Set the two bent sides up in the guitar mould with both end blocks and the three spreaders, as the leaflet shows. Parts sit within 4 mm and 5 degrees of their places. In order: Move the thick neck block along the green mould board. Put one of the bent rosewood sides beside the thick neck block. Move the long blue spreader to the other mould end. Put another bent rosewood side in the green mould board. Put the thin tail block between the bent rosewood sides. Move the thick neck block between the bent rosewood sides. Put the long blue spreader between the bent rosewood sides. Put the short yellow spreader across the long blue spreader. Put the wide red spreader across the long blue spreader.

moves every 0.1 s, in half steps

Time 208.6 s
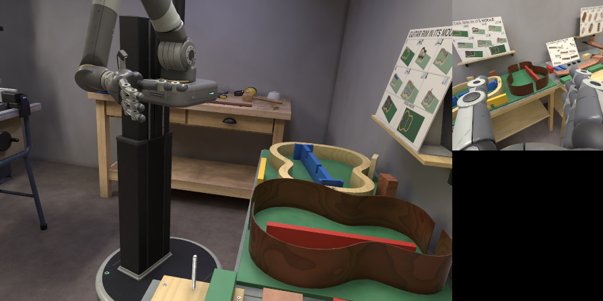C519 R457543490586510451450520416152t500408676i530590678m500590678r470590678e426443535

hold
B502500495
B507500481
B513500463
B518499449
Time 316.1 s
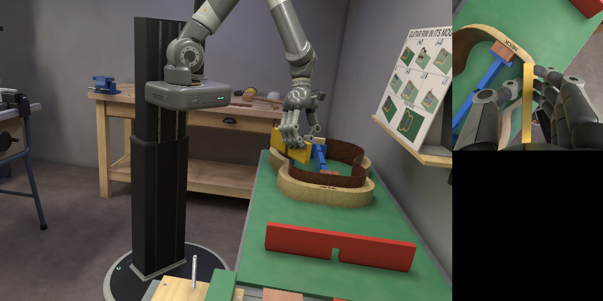C519 R569577517507594467411492456011t500482675i530517678m500516678r470516678e518439588

R562498526500464500500
R562498526502464499500
R560498527502464499500
R558498527502464499500
R557498529502462499500
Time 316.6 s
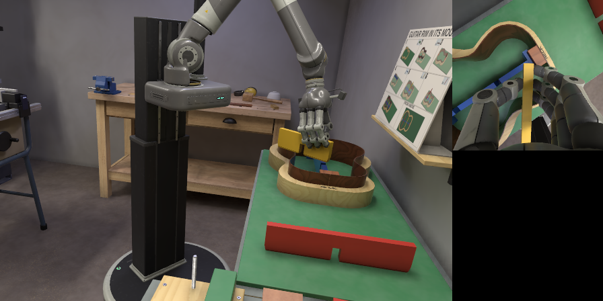C519 R586577524518594472431491428011t500481675i530517678m500516678r470516678e519439584

R557498529502462499500
R557498529502464499500
R556498531502464499500
R554498532500464500500
R552498533500464500500
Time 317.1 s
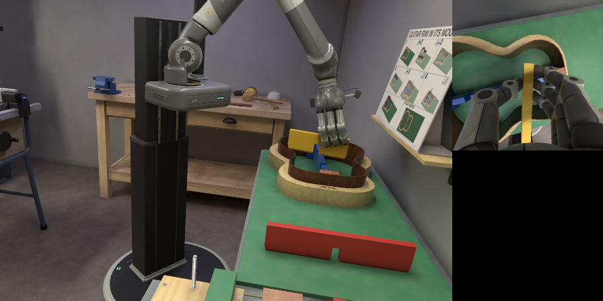C519 R600577532526594479457492410011t500481675i530517678m500516678r470516678e522441578

R547500529502466499500
R540502523502472499500
R524510515503482500500
R512518509503490500500
R504514505
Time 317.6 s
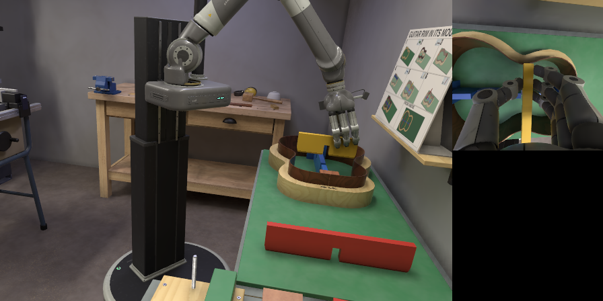C519 R611579539530594487482492402011t500481675i530517678m500516678r470516678e525443572

R500504500500500500500
hold
hold
hold
R498506501503500500500
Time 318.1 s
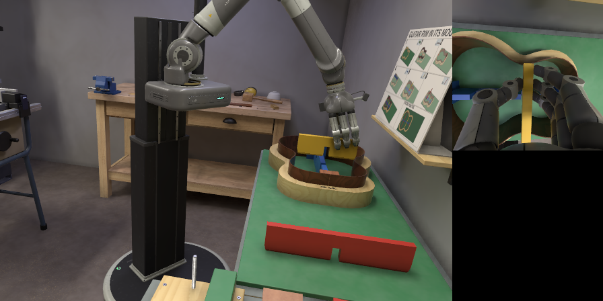C519 R611580539530594487482492402011t500481675i530517678m500516678r470516678e525444572

R500514503504500499500
R500520500
R500522500
R498522501
R499522498
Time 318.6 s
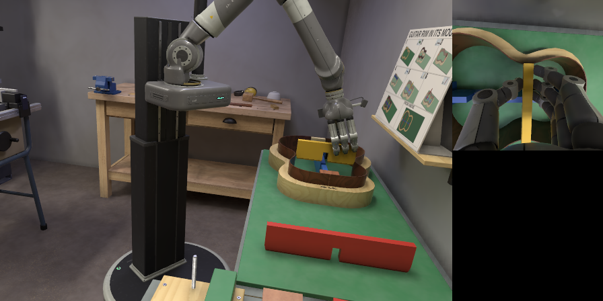C519 R611586540531594489482494402011t500481675i530517678m500516678r470516678e528446570

R499524498
R500524500
R500530500
R500536500
R500540500
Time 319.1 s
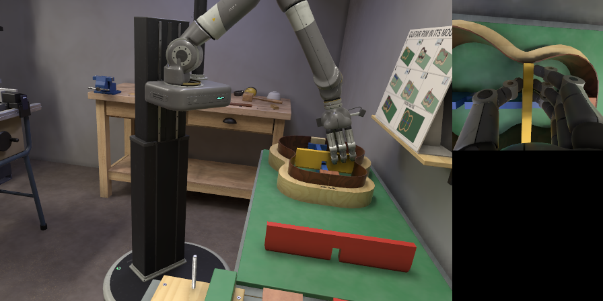C519 R611595540531594489482494402011t500481675i530517678m500516678r470516678e533450568

R500542500
R500540500
R500536500
R498528501
R498520501
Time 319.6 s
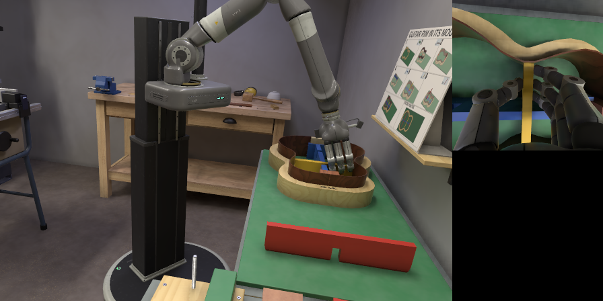C519 R611604540531594489482494402011t500481675i530517678m500516678r470516678e538456566

hold
R500504500
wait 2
Rt500513495i500493498m500492497r500492497
R499504498t500501500i500499500m500499500r500499500
Rt500498500i500501500m500501500r500501500
Rt500497500i500503500m500503500r500503500
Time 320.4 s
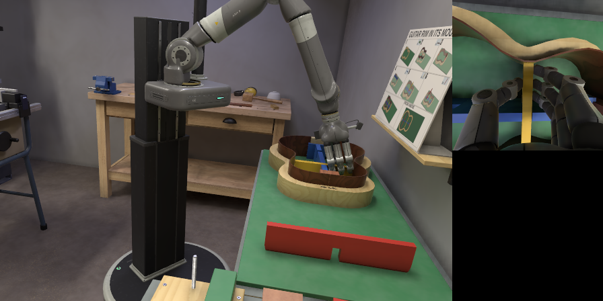C519 R611605540531594489482494402014t500480676i530518678m500517679r470517678e539457566

Rt500497500i500504500m500504500r500504500
Rt500492500i500508500m500510500r500510500
Rt500489500i500510500m500511500r500511500
Rt500492500
Rr500504500
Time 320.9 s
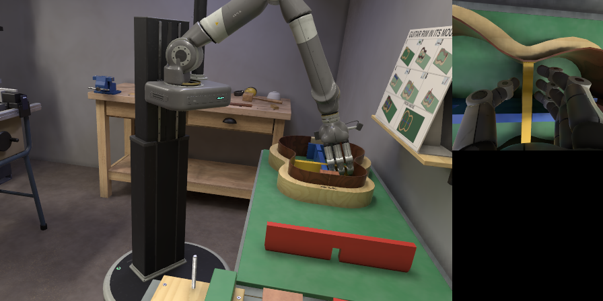C519 R611606539531594489482494402035t500470676i530528678m500528679r470528678e539458565

R500498500m500501500
R500484500
R500464500
R498440501
R498422501
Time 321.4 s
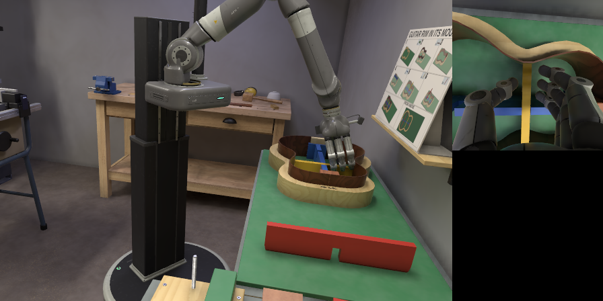C519 R611598539531594489482494402037t500469676i530529678m500530679r470529678e535453567

R494412489e449450499
R486414471500498500500e444452485
R473440440500498497500
R462470416500500497500
R457490403500500497500
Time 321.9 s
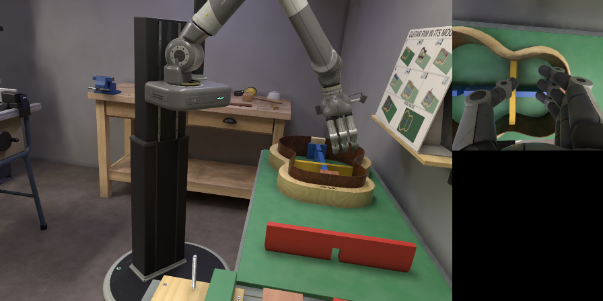C519 R607581531532594489482494402037t500469676i530529678m500530679r470529678e522442561

R454498399499500496500
R451500399
R453500401499498496500
R455500401
R454500399498500497500
